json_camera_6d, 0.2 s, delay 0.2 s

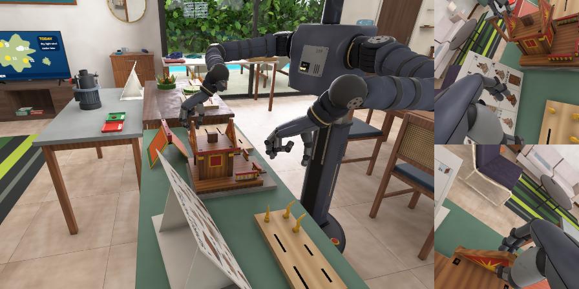R -94 -70 982, -2 91 42, -97 8 -22, 18, tips 15 29 125, 23 62 125, 6 63 125, -10 42 57, -22 40 53. L 191 34 681, -1 90 44, 85 24 -47, 68, tips 15 -5 125, 24 -88 125, 6 -88 125, -10 -40 66, -22 -39 59. Base. Camera 632, 1 -90 -44
{"right": {"position": [-0.094, -0.070, 0.982], "rotation": [0.235, 0.415, -0.879, -0.972, 0.079, -0.222], "gripper": 0.018, "thumb": [0.015, 0.029, 0.125], "index": [0.023, 0.062, 0.125], "middle": [0.006, 0.063, 0.125], "ring": [-0.010, 0.042, 0.057], "little": [-0.022, 0.040, 0.053]}, "left": {"position": [0.191, 0.034, 0.681], "rotation": [0.526, -0.372, 0.765, 0.850, 0.239, -0.469], "gripper": 0.068, "thumb": [0.015, -0.005, 0.125], "index": [0.024, -0.088, 0.125], "middle": [0.006, -0.088, 0.125], "ring": [-0.010, -0.040, 0.066], "little": [-0.022, -0.039, 0.059]}, "base": [0.000, 0.000, 0.000]}

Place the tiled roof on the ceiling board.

{"right": {"position": [-0.094, -0.075, 0.979], "rotation": [0.235, 0.415, -0.879, -0.972, 0.079, -0.222], "gripper": 0.024, "thumb": [0.015, 0.026, 0.124], "index": [0.023, 0.067, 0.125], "middle": [0.006, 0.066, 0.125], "ring": [-0.010, 0.039, 0.064], "little": [-0.021, 0.039, 0.058]}, "left": {"position": [0.191, 0.034, 0.681], "rotation": [0.526, -0.372, 0.765, 0.850, 0.239, -0.469], "gripper": 0.068, "thumb": [0.015, -0.005, 0.125], "index": [0.024, -0.089, 0.125], "middle": [0.006, -0.088, 0.125], "ring": [-0.010, -0.040, 0.066], "little": [-0.021, -0.040, 0.059]}, "base": [0.000, 0.000, 0.000]}
